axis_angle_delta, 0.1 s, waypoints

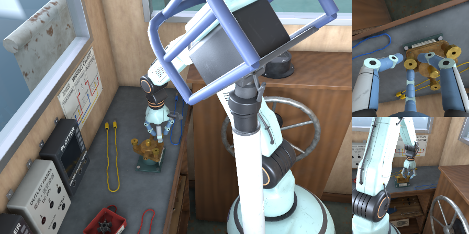R 416 -63 105, 0 1 -100, 37 93 1, 35, tips 0 -25 146, 22 12 146, -22 13 146. Base. Camera -201 651 1010, 45 -60 -66, -83 -56 -5

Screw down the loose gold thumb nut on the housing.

position: 0.0 0.0 0.0; rotation: 0.00 -0.01 1.00 39.6; gripper: 3.4; thumb: 0.0 0.0 0.0; index: -0.1 0.0 0.0; middle: 0.0 -0.1 0.0
base: 0.0 0.0 0.0
